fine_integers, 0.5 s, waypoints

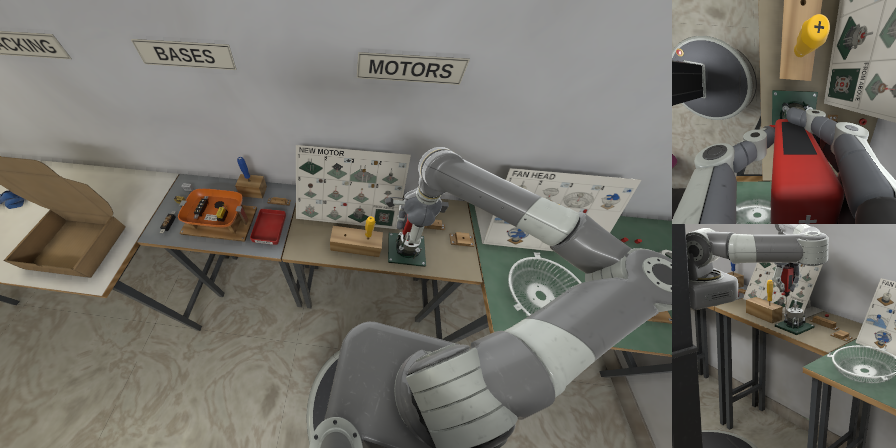R 505 61 202, 4 3 -100, 99 12 4, 35, tips 0 -21 174, 30 12 175, 0 37 179, -30 13 175. Base. Camera 9 175 908, 54 14 -83, 26 -97 0
50495,6131,20151,20739,23425,714,3522,0,-2136,17429,3034,1169,17484,0,3715,17948,-3034,1333,17543,0,0,0

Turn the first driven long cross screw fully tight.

50472,6129,19469,20731,23410,738,2023,0,-2,16507,3034,1118,17516,0,315,16850,-3034,1327,17620,1,0,0
